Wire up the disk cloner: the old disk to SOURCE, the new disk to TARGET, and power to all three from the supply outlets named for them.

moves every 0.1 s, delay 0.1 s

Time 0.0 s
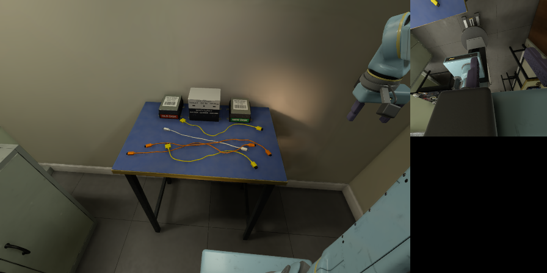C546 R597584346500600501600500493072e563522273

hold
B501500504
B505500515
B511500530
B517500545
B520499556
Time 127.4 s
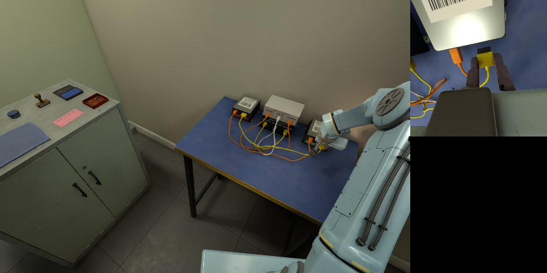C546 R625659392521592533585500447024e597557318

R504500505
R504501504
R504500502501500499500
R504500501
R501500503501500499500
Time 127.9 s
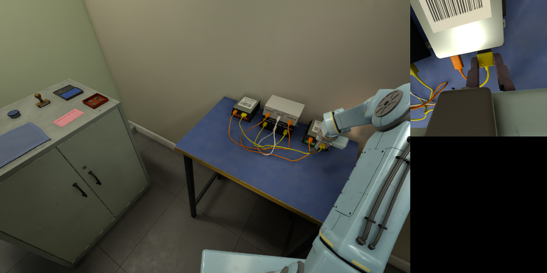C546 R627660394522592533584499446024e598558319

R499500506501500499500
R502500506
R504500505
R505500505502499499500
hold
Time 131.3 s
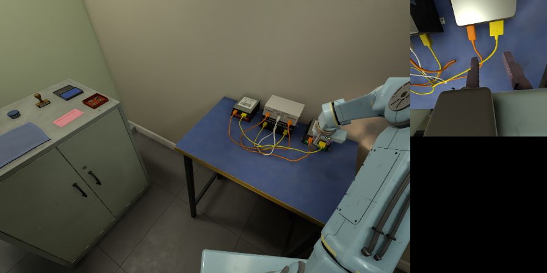C546 R612645387516594531590499456039e592546309

R463473488496491503500
R464473489496491503500
R470477491496492502500
R476482493497494501500e494491488
R483488495498496501500
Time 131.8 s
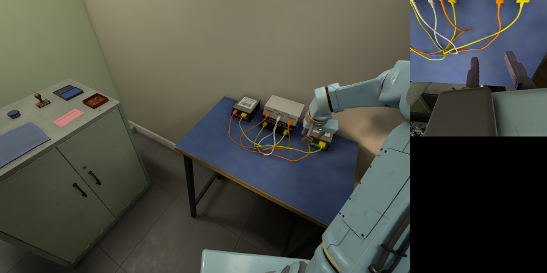C546 R595632382509596526595500469042e586538302

R490492497499497501503
R496497499
hold
R500500500
hold
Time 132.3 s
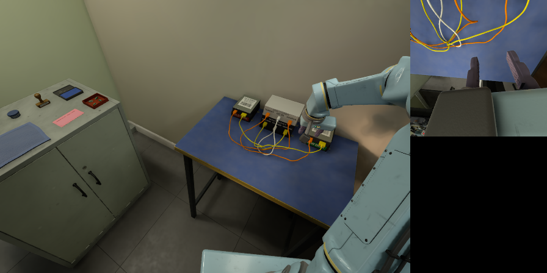C546 R592629381507597525596500472045e585536299

hold
hold
hold
hold
hold
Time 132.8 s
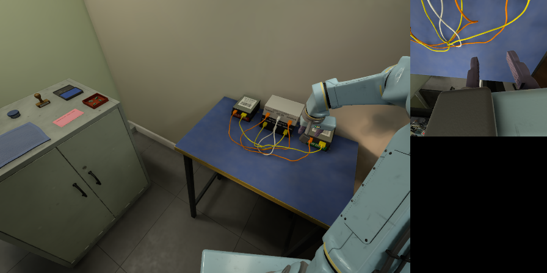C546 R592629381507597525596500473045e585536299

hold
hold
hold
hold
hold
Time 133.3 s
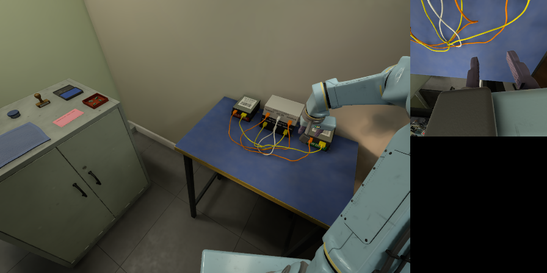C546 R592629381507597525596500473045e585536299

done
